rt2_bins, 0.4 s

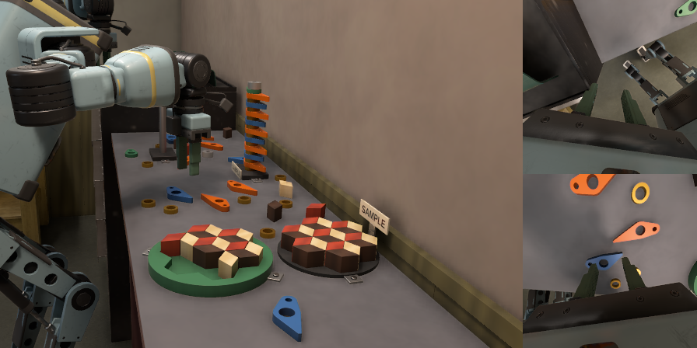R 209 -512 75, 0 0 -100, -9 -100 0, 43. L 326 140 200, 0 1 -100, -87 -49 -1, 43. Base. Camera -400 -1413 401, 65 70 -30, 75 -66 5

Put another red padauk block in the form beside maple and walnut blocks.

0 176 188 128 128 127 153 155 128 128 128 128 128 128 155 128 128 128
